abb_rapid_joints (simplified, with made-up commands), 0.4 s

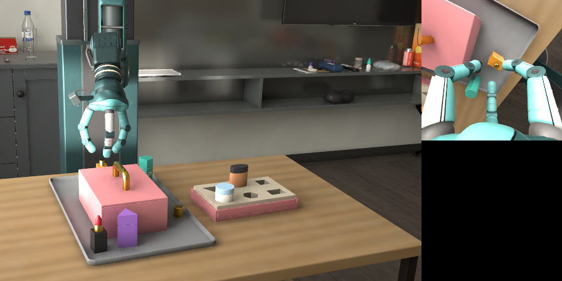R joints 17 -11 132 6 -77 167, 369 -83 100, 7 -7 -99, -99 8 -8, 46, tips 0 -32 152, 27 16 153, -27 15 153. Torso joints 687. Base. Camera 1623 -352 514, -88 38 -29, 38 92 5
MoveAbsJ [16.8,-11.2,132.0,5.9,-76.5,167.4], v10, fine, tool0;
g_MoveTo 45.9;
Set_thumb [0.0,-31.7,152.3];
Set_index [27.0,15.6,152.6];
Set_middle [-26.7,15.4,152.6];
Set_torso [687.0];
Set_base [0.0,0.0,0.0];

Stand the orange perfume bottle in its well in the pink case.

MoveAbsJ [18.4,-13.0,129.5,6.7,-72.2,166.3], v50, fine, tool0;
g_MoveTo 46.4;
Set_thumb [0.0,-31.8,152.6];
Set_index [27.6,15.4,152.7];
Set_middle [-27.0,15.6,152.7];
Set_base [-0.2,0.0,0.0];
